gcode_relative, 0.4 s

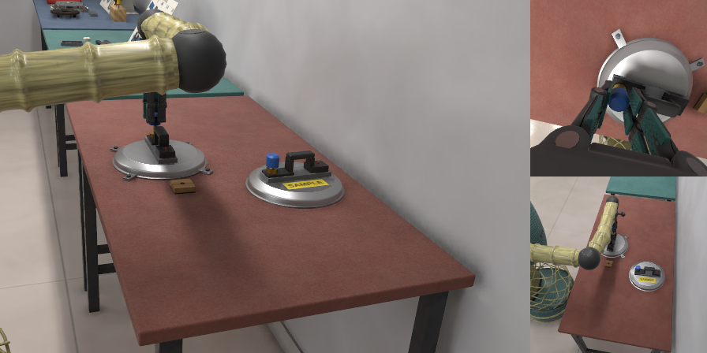R 672 146 112, 0 0 -100, -14 -99 0, 29. Camera 130 -1344 605, 48 79 -39, 87 -49 7

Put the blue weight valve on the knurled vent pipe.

G91 G1 X0.1 Y-0.2 Z-18.0 A0.0 B0.0 C0.0 S0.1
